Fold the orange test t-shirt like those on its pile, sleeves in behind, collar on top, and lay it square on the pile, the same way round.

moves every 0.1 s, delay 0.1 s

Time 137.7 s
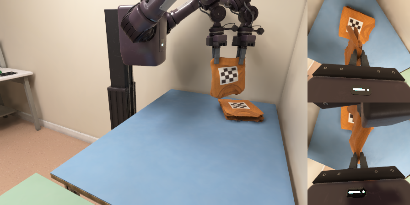C522 R577538480507600496518495402007e535450421 L606538478496600492518493402010e574454551

R512501483495502498500e495488510 L512504483493502499500
R512500483495502497500e496492508 L512504483492502499500
R512500483495502497500e500497506 L512504483492501498500
R512501483495502498500 L512505483493501498500
R512501482495502498500 L512505482493502498500
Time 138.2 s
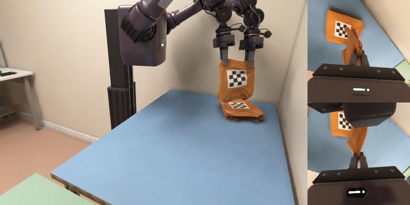C522 R585538471511598487514485402007e533446425 L613541469498598478514479403010e577459550

R512501482495501498500 L512505482492502499500
R512501483495501498500 L512505482492502499500
R512501483495502498500 L512506483493502499500
R512501483495502498500 L511507484493502499500
R511501484495502498500 L511507484493501498500
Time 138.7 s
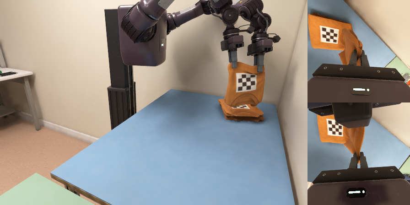C522 R592540461513596477510476403007e534447426 L620544459498594466510466406010e579465547

R510501485495501498500 L510507485493501498500
R509500487496501498500 L509506487494501499500
R507500489496501499500e503500507 L508505489495501499500
R506500491497501499500e503500507 L506505490495501499500
R505499493498501499500 L505504493496501499500
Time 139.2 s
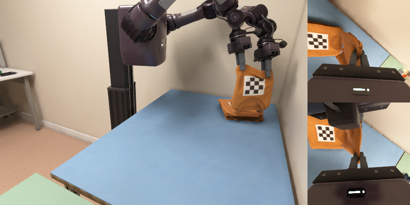C522 R598541453515594470507468405007e536447429 L626548451498590456507456410010e581471544

R503499494498500499500 L504503495497501499500
R501499496498500499500 L502502496
R500499499 L501501498499500500500
R499499500 L500500500
hold
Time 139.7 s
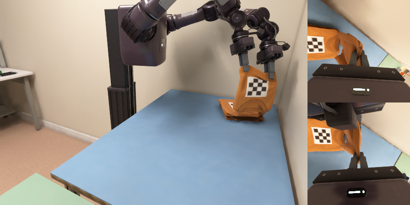C522 R600541451516593467506466406007e536447430 L628550449497588453506453412010e582474543

hold
hold
hold
hold
hold
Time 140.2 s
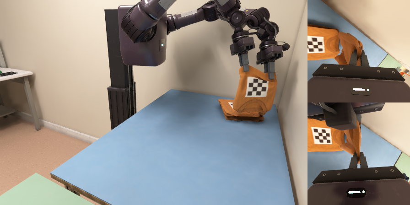C522 R600541451516593467506466406007e536447430 L627550449497588453506453412010e582474543

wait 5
R498500501 L499501500
R498502500 L498503500
R496505498 L497505498
R495507495 L496506495
R494508493 L495507492
R494507492 L495507492
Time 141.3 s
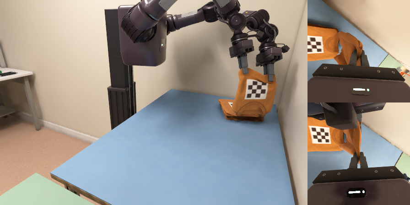C522 R599544449516593467506466406007e536448428 L626552447497588453506453412010e582476542

R495507496 L496507496
R497507502 L498506502
R499507510 L499506508
R500507515501500500500 L500506513500500499500
R501508519 L501507517
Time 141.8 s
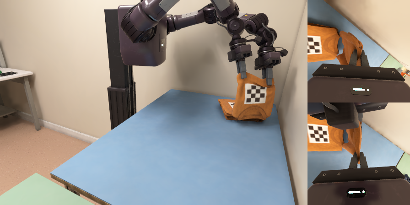C522 R598549450516593467506466406007e538450427 L625556447498588453506453412010e582478541

R501508521e510506515 L501508518
R501509522501500500500e510506516 L501508518501500500500
R500509521 L500508518
R500509520501500499500 L500508518501500500500
R500510520502500499500 L500508517
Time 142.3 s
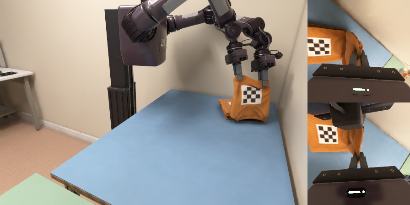C522 R599554461516594469506468406007e542453434 L626561457498589454505455411010e584478549

R501510520 L501508517
R499496496499500500500 L500500501
R497491487
L499499500
L499499501
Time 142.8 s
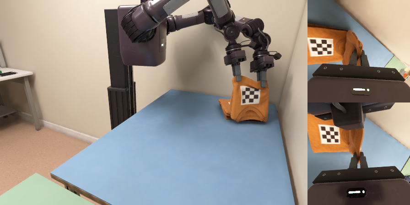C522 R599555462516594469505468405007e544455435 L626562458498589455505455411010e584478551

hold
hold
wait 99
R499499501
B500499501
R500499502 L500499501 B499497502
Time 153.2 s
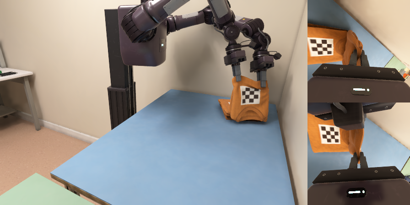C522 R599555462516594469506468405007e544455435 L626562458498589455505455411010e584478551

R500499502 L501499501 B498495504
R500499502500501500500 L501499501500501499500 B498493506
R501499502500502500500 L500499501500502499500 B497491507
R502499502 L501500501500502500500 B496489508
R502499502500502500500 L502500501500502500500 B496487509
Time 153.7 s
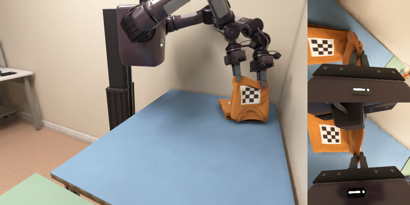C522 R599555463516594469506468405007e544456435 L626561459498589455505455411010e582478550

R502499503 L502499501499502500500 B496486510
R503499504500502499500 L503500501499502500500 B496486510
R503499504500502499500 L503500502500502500500 B496486511
R503499504500502500500 L503499502500502499500 B496485511
R503499504500502500500 L503499502500502499500 B496485512
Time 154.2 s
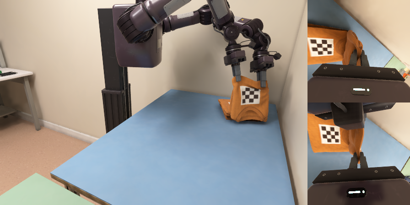C522 R599555463516594469506468405007e544457434 L626562458498589455506455411010e576479545

R503499503500502500500 L503500501500502500500 B495486511
R503498503500502500500 L503499501500502500500 B495487510
R502499504500502500500 L502499502500502500500 B496487509
R502499504500502499500 L502499502 B497489509
R502499502 L501500501499501500500 B497490508
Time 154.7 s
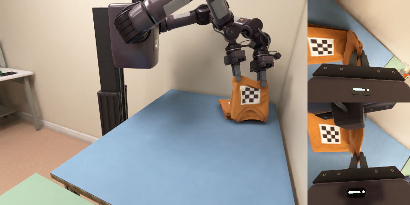C522 R599555463516594469506468405007e544458433 L626561458498589455506455411010e570479540

R501499502500501500500 L501500501499501499500 B498492506
R500499502500501500500 L501499501500501499500 B498494505
B499496503
R499499501
hold
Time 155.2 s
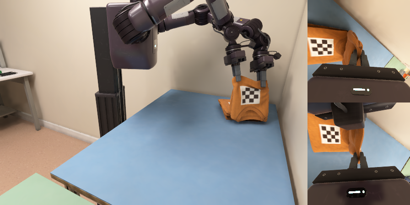C522 R599555462516594470506468405007e544459432 L626561458498589455506455411010e568479538

hold
hold
hold
hold
hold
R499497498501500500500 L499498499
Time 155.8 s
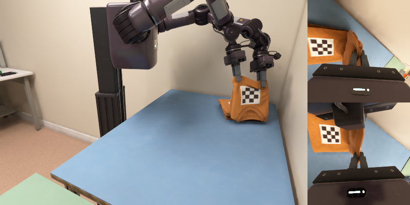C522 R599555463516594470506468405007e544459432 L626561458498589455506455411010e568479538

R499496497502500500500 L499497498501500500500
R498499502502500499500 L499500502502499499500
R499504509 L499504508502499499500
R500508516501499498500 L500507515501499499500
R500510520502499498500 L501508518501499499500
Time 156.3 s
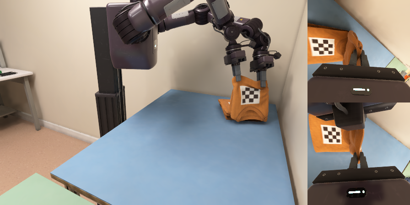C522 R599556464517595472506471405007e544459431 L626562459499590457506457410010e568479538

R500510520502499498500 L501509518502500498500
R501510519502500498500 L500509516502500498500
R500511518503500498500 L500509515502499498500
R500510518503499498500 L500509515502499499500
R500510518502499498500 L500509514502499499500
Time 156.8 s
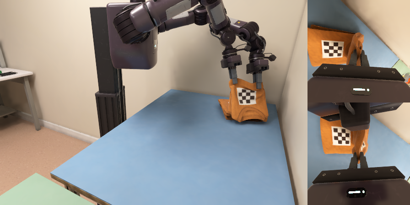C522 R601562474520595476506474404007e547464436 L627567469501592460506460409010e568479544

R500510517502499498500 L500509514
R499511516503500499500 L500509514502500499500
R500510516503500500500e505516508 L500508514
R500510515502500500500e505517509 L500508512502500500500
R500510513502500500500 L500508512502500500500
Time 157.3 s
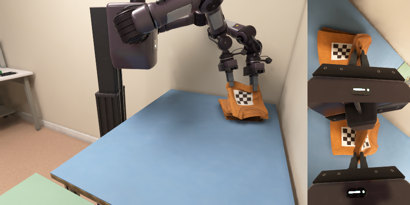C522 R601568484522596480506478403007e549471441 L628572477503593463506463407010e568480548

R500509512502500500500 L500508510
R499508511502499500500 L500507509502499500500
R499506508e503514504 L500505507
R499504505501500499500e503513500 L499502504501500499500e501508498
L499501501e501507499
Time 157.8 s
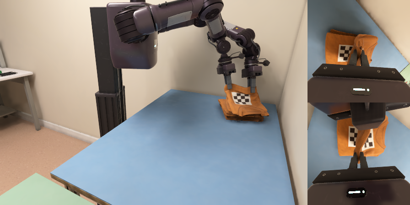C522 R602573491522596483507481402007e550477445 L629576482502594466507466406010e568482549

R498499500501500500500 Le501504496
hold
hold
hold
hold
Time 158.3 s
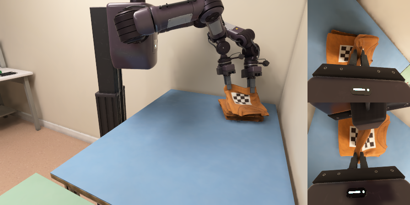C522 R602574491522596484506482402007e551478444 L629577483503594466506466406010e568483549

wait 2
Le502510497
Le502517500
Le503522500
Le502520499
Le502519498
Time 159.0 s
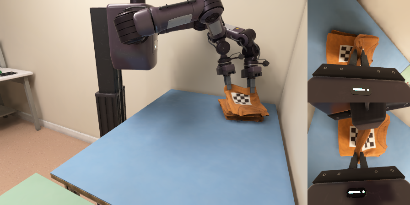C522 R602574491522596484506482402007e550478444 L629577483503594466506466406010e569487551

R498500500 L498501501e502517496
R499501502e501507504 L498502501e501510495
R499504504501500500500e499512503 L498504503501500500500e500506495
R498506507502500500500 L499505505
R500505509 L500504507501500500500
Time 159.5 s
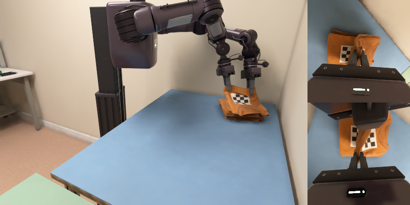C522 R602576493522596484506483402007e551479445 L629578484502594467506467406010e569493552

R499508510502500500500 L500506508502500500500
R499510510503500500500 L499508507502499500500
R500510509 L499508506502499500500
R500510507502500500500e501514504 L499508506502500499500
R499509506503499500500e502514501 L499507505502500499500
